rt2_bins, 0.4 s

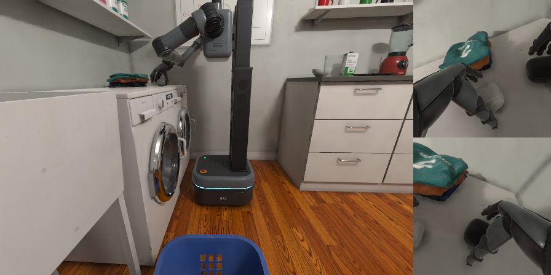R 534 -345 895, 5 24 -97, 97 -25 -1, 96, tips 17 -12 122, 29 105 123, 6 106 125, -18 106 121. L 500 -184 899, 6 -23 -97, -97 -25 0, 96, tips 17 12 122, 29 -105 124, 6 -106 125, -18 -106 121. Base. Camera 55 1246 884, 5 -95 -31, -100 -5 -2

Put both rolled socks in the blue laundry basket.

0 128 131 119 128 128 126 0 128 128 128 128 128 128 128 128 128 128 128 128 128 125 119 128 128 130 0 128 128 128 128 128 128 128 128 128 128 128 128 128 128 128
